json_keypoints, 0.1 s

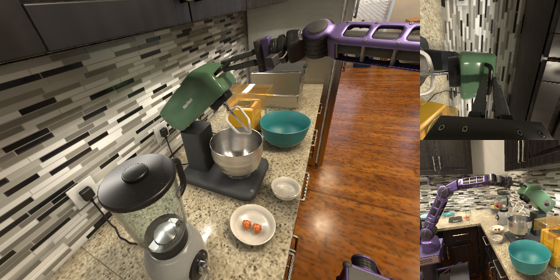R 754 -149 466, 98 6 -19, 19 -1 98, 11. Camera 482 400 601, 48 -69 -54, -86 -48 -16
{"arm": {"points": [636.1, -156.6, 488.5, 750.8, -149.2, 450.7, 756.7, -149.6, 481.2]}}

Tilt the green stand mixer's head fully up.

{"arm": {"points": [668.9, -153.8, 509.9, 786.1, -150.8, 482.6, 789.0, -151.1, 502.3]}}
